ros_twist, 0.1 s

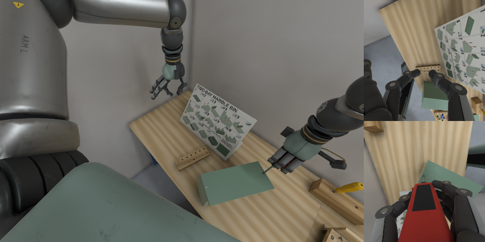R 454 -201 320, -2 0 -100, -92 40 2, 35, tips 0 -26 144, 23 24 146, 0 27 146, -23 23 146. L 562 281 378, -1 0 -100, 67 -74 0, 16, tips 0 18 145, 23 -102 129, 0 -16 147, -23 -102 129. Base. Camera 123 34 774, 58 27 -77, 43 -90 0

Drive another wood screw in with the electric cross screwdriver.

right_twist: {linear: {x: 0.008, y: -0.001, z: -0.007}, angular: {x: 0.00, y: 0.00, z: 0.00}}
right_gripper: {position: 0.020}
right_thumb: {thumb_x: 0.000, thumb_y: 0.000, thumb_z: 0.000}
right_index: {index_x: 0.000, index_y: 0.000, index_z: 0.000}
right_middle: {middle_x: 0.000, middle_y: 0.000, middle_z: 0.000}
right_ring: {ring_x: 0.000, ring_y: 0.000, ring_z: 0.000}
left_twist: {linear: {x: 0.000, y: 0.000, z: 0.000}, angular: {x: 0.00, y: 0.00, z: 0.00}}
left_gripper: {position: 0.016}
left_thumb: {thumb_x: 0.000, thumb_y: 0.000, thumb_z: 0.000}
left_index: {index_x: 0.000, index_y: 0.000, index_z: 0.000}
left_middle: {middle_x: 0.000, middle_y: 0.000, middle_z: 0.000}
left_ring: {ring_x: 0.000, ring_y: 0.000, ring_z: 0.000}
cmd_vel: {linear: {x: 0.000, y: 0.000}, angular: {z: 0.00}}
